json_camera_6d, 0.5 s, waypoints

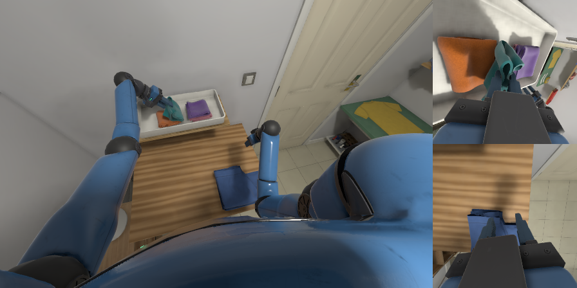R 198 -8 826, -14 25 96, 91 -35 23, 45. L -255 -206 776, 57 24 79, 77 -50 -40, 18. Base. Camera 1749, 0 -55 -84
{"right": {"position": [0.198, -0.008, 0.826], "rotation": [-0.395, -0.901, 0.178, 0.907, -0.353, 0.230], "gripper": 0.045}, "left": {"position": [-0.255, -0.206, 0.776], "rotation": [-0.300, -0.830, 0.471, 0.767, -0.504, -0.399], "gripper": 0.018}, "base": [0.000, 0.000, 0.000]}

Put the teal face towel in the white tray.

{"right": {"position": [0.198, -0.008, 0.826], "rotation": [-0.395, -0.901, 0.178, 0.907, -0.353, 0.230], "gripper": 0.045}, "left": {"position": [-0.278, -0.191, 0.788], "rotation": [-0.296, -0.822, 0.487, 0.732, -0.523, -0.438], "gripper": 0.016}, "base": [0.000, 0.000, 0.000]}
